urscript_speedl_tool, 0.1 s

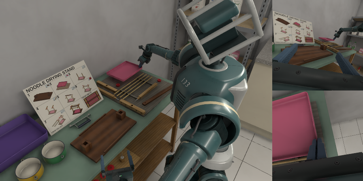R 26 862 1473, -36 89 27, 62 1 79, 2. L -102 809 578, -23 -12 97, 97 3 23, 110. Base. Camera 932, -1 60 80, 100 1 0

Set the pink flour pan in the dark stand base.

speedl(in_tool([-0.027, -0.197, -0.166, 0.21, -0.37, 0.03]), a=5) # right
rq_move(255) # right
speedl(in_tool([0.000, 0.000, 0.000, 0.00, 0.00, 0.00]), a=5) # left
rq_move(0) # left
set_base([0.000, 0.000, 0.00])
